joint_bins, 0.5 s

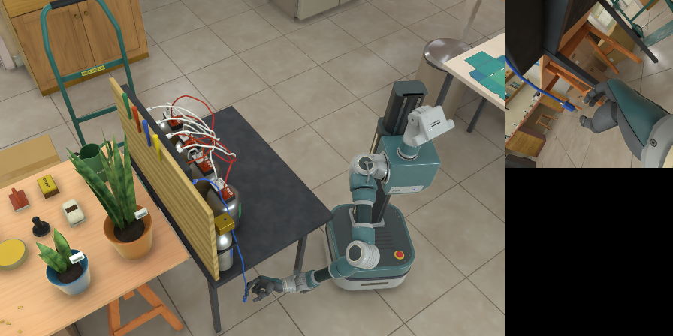R joints 71 6 142 80 85 -52 -75, 400 -629 486, 66 -75 0, -75 -66 -2, 27, tips 15 26 124, 23 68 125, 6 68 125, -10 40 66, -21 39 60. Torso joints 346. Base. Camera 1258 -706 2334, -64 5 -77, 7 100 1

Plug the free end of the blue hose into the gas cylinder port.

128 133 122 118 136 121 119 56 128 130 128 128 127 128 128 127 128 127 128 128 128 128 127 128 128 128 128
